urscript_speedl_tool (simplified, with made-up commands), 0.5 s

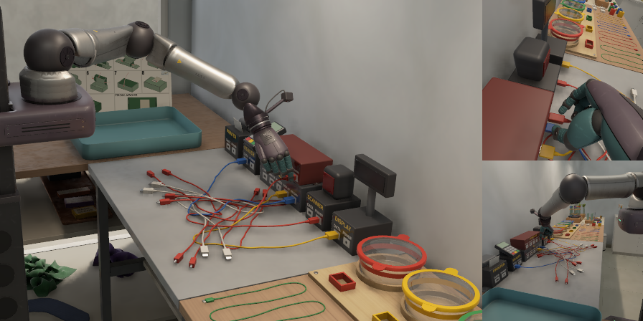R 150 699 1726, 37 92 15, 27 5 -96, 10, tips 15 29 124, 15 66 125, 7 43 70, -10 41 62, -22 39 56. Base. Camera 799, 1 36 93, 100 -4 0

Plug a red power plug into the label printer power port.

speedl(in_tool([-0.045, 0.008, -0.130, -0.10, -0.02, -0.04]), a=5)
rq_move(228)
set_thumb([0.001, 0.002, 0.002])
set_index([0.000, 0.000, 0.000])
set_middle([-0.001, -0.001, 0.006])
set_ring([0.000, 0.000, 0.008])
set_little([0.001, -0.001, 0.005])
set_base([0.000, 0.000, 0.000])
